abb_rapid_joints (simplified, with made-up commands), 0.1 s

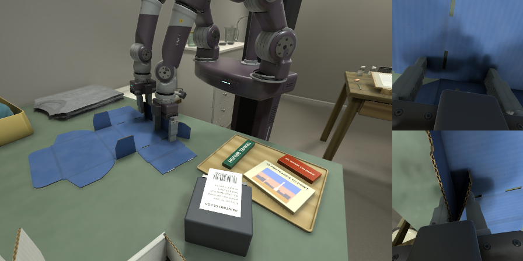R joints -10 26 34 98 -1 18 -85, 426 -125 45, 6 0 -100, 99 11 6, 26. L joints -23 29 40 90 -10 16 39, 421 49 16, 10 1 -99, 11 -99 0, 94. Torso joints 669. Base. Camera 664 596 379, -50 -70 -52, -82 57 2
T_ROB_R: MoveAbsJ [-10.1,25.9,33.6,98.5,-1.1,18.5,-84.9], v10, fine, tool0;
T_ROB_R: g_MoveTo 26.1;
T_ROB_L: MoveAbsJ [-22.8,28.6,40.1,90.0,-10.3,16.4,38.8], v10, fine, tool0;
T_ROB_L: g_MoveTo 93.8;
Set_torso [669.4];
Set_base [0.0,0.0,0.0];

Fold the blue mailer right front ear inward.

T_ROB_R: MoveAbsJ [-11.9,24.9,34.1,99.8,-1.5,17.8,-82.7], v100, fine, tool0;
T_ROB_R: g_MoveTo 14.1;
T_ROB_L: MoveAbsJ [-23.0,29.9,41.1,88.9,-12.4,15.3,40.7], v60, fine, tool0;
T_ROB_L: g_MoveTo 94.0;
Set_torso [668.4];
